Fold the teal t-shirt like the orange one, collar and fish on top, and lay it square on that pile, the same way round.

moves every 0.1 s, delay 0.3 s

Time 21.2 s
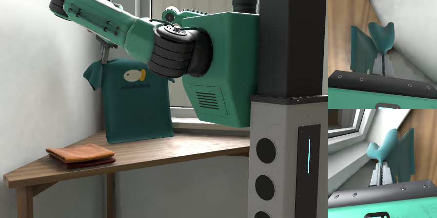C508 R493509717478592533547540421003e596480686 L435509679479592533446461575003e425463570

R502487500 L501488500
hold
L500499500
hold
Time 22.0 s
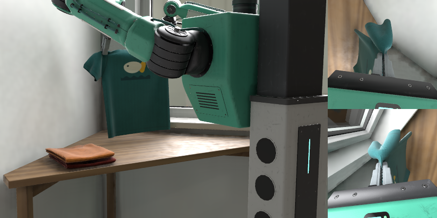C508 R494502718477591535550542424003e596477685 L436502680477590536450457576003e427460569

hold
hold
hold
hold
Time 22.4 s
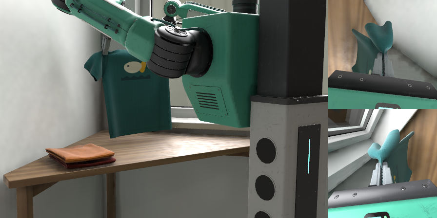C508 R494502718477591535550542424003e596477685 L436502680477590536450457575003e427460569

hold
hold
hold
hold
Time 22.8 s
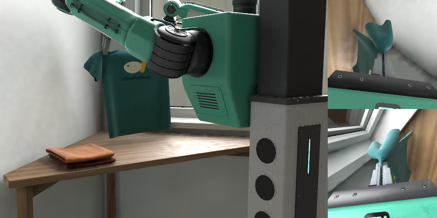C508 R494502718477591535550542424003e596477685 L436502680477590536450457575003e427460569

L501499499500500500500
hold
hold
hold
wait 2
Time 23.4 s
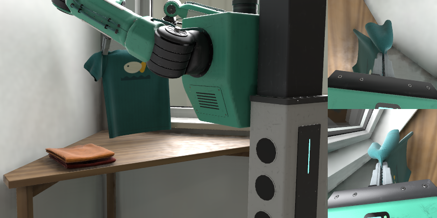C508 R494502718477591535550542424003e596477685 L436502680477591536450458575003e427460569

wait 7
R495500507501500501500 L494500506501500501500
R490501515503500502500 L489501514503500502500
R489504517504500503500 L488503516504500503500
R491504513504500502500 L491504513504500503500
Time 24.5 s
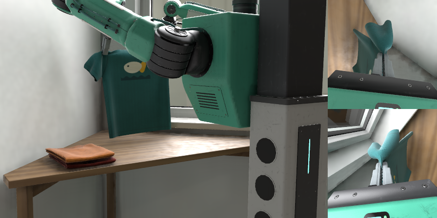C508 R493502719477590536550543425003e595477685 L435502681476590536450457575003e427460570

R495504508504500502500 L495504508504500503500
R498504503504500502500 L498504503503500502500
R501505499 L500505498
R504506495501499500500 L503507494500501501500
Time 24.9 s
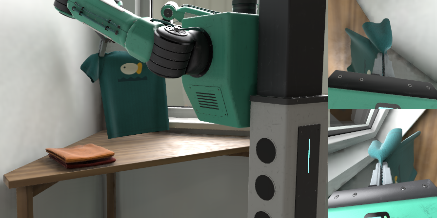C508 R489504725474588540549548427003e593479685 L431504687473588540452452573003e428462573

R507508489500499499500 L507508489499502500500e497500496
R509509484499499499500 L510509485
R512510481499499499500 L511509481499501500500
R513511480499498499500e513503502 L513511480498501500500
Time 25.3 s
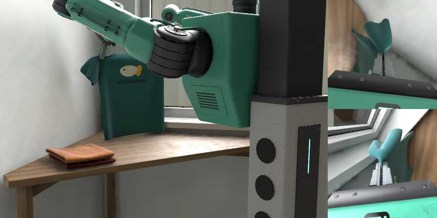C508 R490507723473587541549549428003e595480686 L432508685473587541453451573003e426463571

R513512480500498498500 L513512480498501500500
R513512481 L513513480498501500500
R513514481499499498500 L512514480498502500500
R512514481499498498500 L512514481498502500500
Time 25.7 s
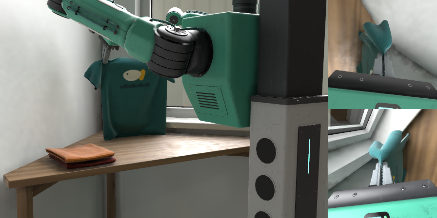C508 R495512716473588540551548428003e601481687 L437512678474588540454452575003e423462566

R512515481499497498500 L513516481498502500500e496502494
R513517481 L513517481498502500500
R513518480499498498500 L514518480498502500500
R513519480499498498500 L513519480498502500500
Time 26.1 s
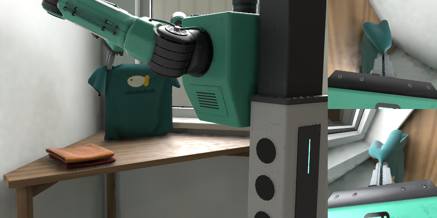C508 R500519708475589538554546429003e607484687 L442519670475589538456454577003e421463562

R513520479499497498500 L513520479498503500500
R514520480499497498500e509505500 L514520479498503500500
R514521480499498498500 L514520479498502500500
R514520479499498498500 L514521479498502500500e497505498
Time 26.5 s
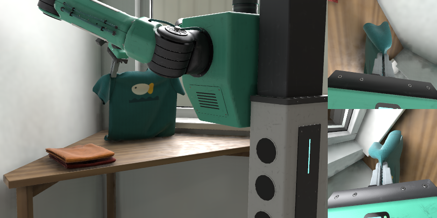C508 R505527700476590536557544430003e612488688 L448527662476590537458456580003e418465559

R514521479499498498500 L514521480498502500500e498504499
R513519481500498498500 L513519481498502500500e498504499
R509512488 L508512487
R503504495500499499500 L503504494499501500500
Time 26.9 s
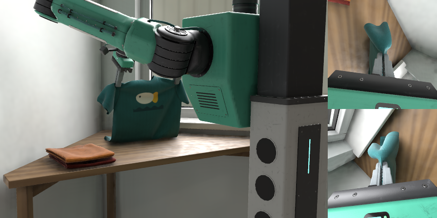C508 R511536692477591534560541431003e616490688 L454536654477591535461458582003e417467557

hold
hold
hold
hold
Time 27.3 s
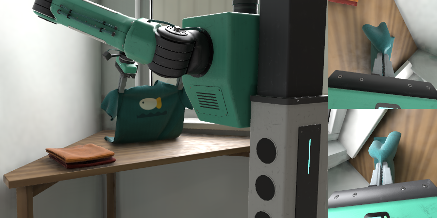C508 R513539689478591534562540432003e617492688 L456540651478591534462459583003e416468557

hold
hold
R501499499
hold
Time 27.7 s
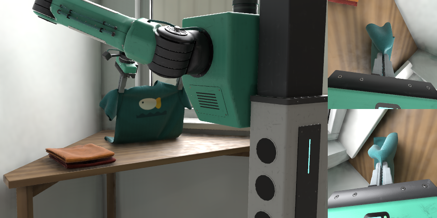C508 R513539689478591534562540432003e617492688 L456540651478591534462460583003e416468557

hold
hold
hold
hold
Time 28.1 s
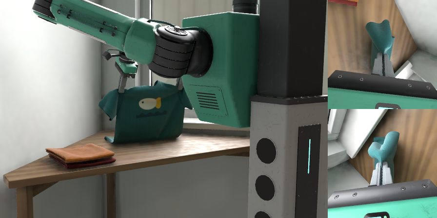C508 R513539689478591534562540432003e618492688 L456540651478591534462460583003e416468557

hold
hold
hold
hold
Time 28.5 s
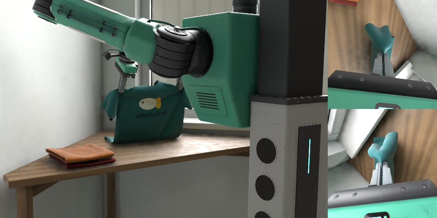C508 R513539689478591534562540432003e618492688 L455540651478591534462460583003e416468557

hold
hold
hold
hold
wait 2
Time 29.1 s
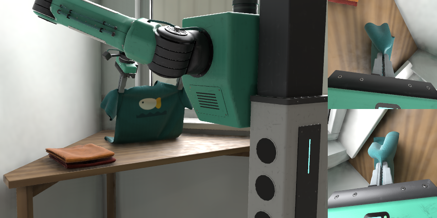C508 R513539689478591534562540432003e618492688 L456540651478591534462460583003e416468557

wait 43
R507507490499499499500 L507507490499501500500
R513515480499497498500 L513516481498503500500
R516520476499497498500 L516520476497503500500
R516519477499497498500 L516519476497503500500
R515520478498497497500 L516519477497503500500e498505501
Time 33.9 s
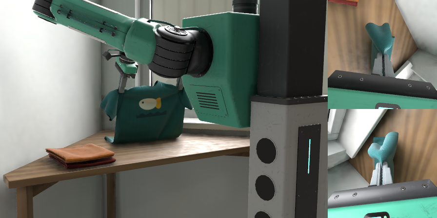C508 R515542686478592533562539432003e619493688 L457542648478592534462460584003e416469556

R514519478498497497500 L515519478497503500500e499505502
R514519479499497497500 L514519479497503499500e499506503
R515519479499497497500 L514519479497503499500
R514519480498496497500 L514519480497503500500
